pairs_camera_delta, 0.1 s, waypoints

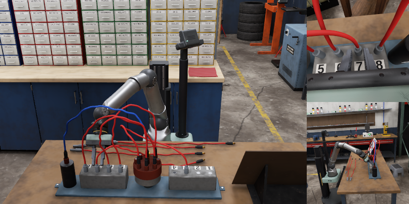R -239 261 1388, -2 93 -38, -100 0 5, 25. Base. Camera 917, -2 -91 -41

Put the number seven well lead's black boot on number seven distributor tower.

position x=-1 y=-61 z=+39 rotation rx=-0.3 ry=-0.1 rz=-0.1 | base forward=+0 left=+0 turn_left=+0.1
